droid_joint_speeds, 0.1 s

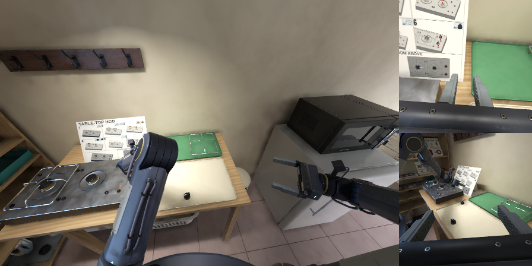R joints 59 7 13 113 58 92 44, 364 -278 314, 41 90 -12, 91 -41 3, 110. L joints -33 58 -73 108 139 39 62, 615 344 149, 84 14 -52, 16 -99 0, 26. Torso joints 499. Base. Camera 59 0 727, 79 1 -61, 2 -100 0

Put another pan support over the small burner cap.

[0.00, -0.02, 0.00, -0.01, 0.01, 0.01, 0.02, 0.00, -0.38, 0.17, 0.21, -0.27, 0.11, -0.66, 0.26, 0.76, -0.007, 0.000, 0.000, 0.00]
